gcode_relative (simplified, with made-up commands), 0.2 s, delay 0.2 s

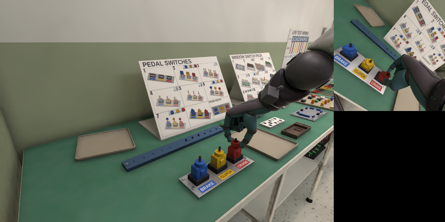R 335 -283 70, 0 1 -100, 96 -27 0, 12, tips 17 29 124, 15 67 125, 7 45 69, -10 42 62, -22 41 57. Base. Camera 265 191 330, 50 -78 -36, -84 -54 0

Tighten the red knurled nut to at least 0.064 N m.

G91 G1 X-0.3 Y0.0 Z-0.3 A0.0 B0.0 C0.0 S6.7
M100 (thumb) -8.3 5.4 -0.1
M100 (index) 8.3 -5.2 0.1
